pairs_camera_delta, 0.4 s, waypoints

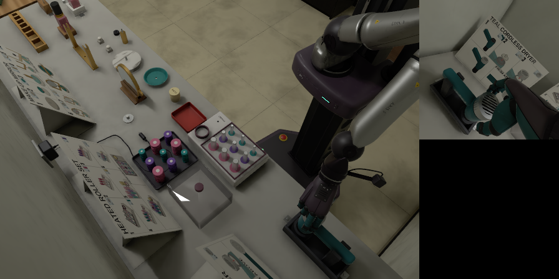R 299 214 912, 3 52 85, -53 73 -43, 68, tips 15 5 125, 24 88 126, 6 88 125, -10 41 66, -21 39 60. Base. Camera 1067, -2 -53 -85

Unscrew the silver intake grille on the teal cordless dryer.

position x=-2 y=+2 z=-4 rotation rx=+0.8 ry=+25.1 rz=+42.7 grip=+1 thumb thumb_x=+0 thumb_y=-1 thumb_z=+0 index index_x=+0 index_y=+0 index_z=+0 middle middle_x=+0 middle_y=+0 middle_z=+0 ring ring_x=+0 ring_y=+0 ring_z=-1 little little_x=+0 little_y=+0 little_z=+0 | base forward=+0 left=+0 turn_left=+0.0
